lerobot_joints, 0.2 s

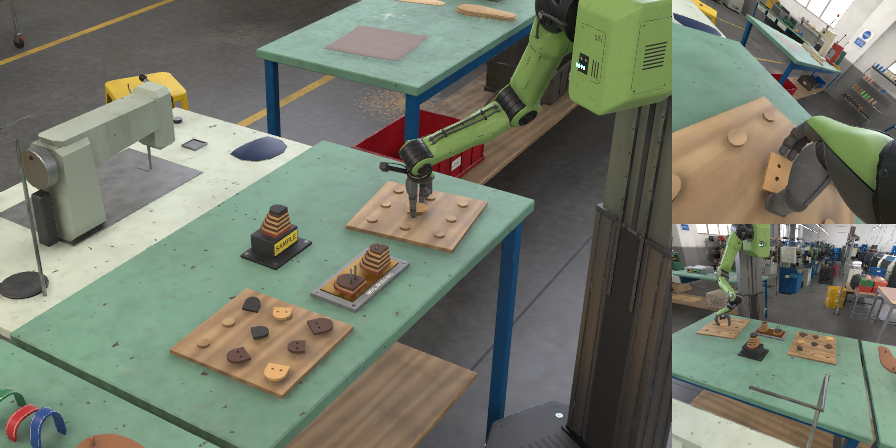R joints -10 29 85 -99 128, 257 -456 30, -2 -1 -100, -63 -78 2, 58, tips 15 10 125, 24 82 125, 6 82 126, -10 40 66. Torso joints 923. Base. Camera 1442 1523 1283, -38 -78 -49, -90 44 -1
{"j1.pos": -10.0, "j2.pos": 29.4, "j3.pos": 84.8, "j4.pos": -99.2, "j5.pos": 127.7, "grip.pos": 60, "thumb_x.pos": 15.3, "thumb_y.pos": 9.7, "thumb_z.pos": 124.5, "index_x.pos": 23.7, "index_y.pos": 82.1, "index_z.pos": 125.5, "middle_x.pos": 5.8, "middle_y.pos": 82.4, "middle_z.pos": 125.7, "ring_x.pos": -9.8, "ring_y.pos": 40.3, "ring_z.pos": 66.0, "t1.pos": 922.6, "forward.pos": 0.0, "left.pos": 0.0, "turn_left.pos": 0.0}

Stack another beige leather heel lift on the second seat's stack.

{"j1.pos": -10.1, "j2.pos": 29.4, "j3.pos": 84.8, "j4.pos": -99.2, "j5.pos": 127.7, "grip.pos": 51, "thumb_x.pos": 15.3, "thumb_y.pos": 13.8, "thumb_z.pos": 124.5, "index_x.pos": 23.6, "index_y.pos": 77.0, "index_z.pos": 125.5, "middle_x.pos": 6.4, "middle_y.pos": 77.3, "middle_z.pos": 125.7, "ring_x.pos": -9.8, "ring_y.pos": 40.3, "ring_z.pos": 66.0, "t1.pos": 922.6, "forward.pos": 0.0, "left.pos": 0.0, "turn_left.pos": 0.0}
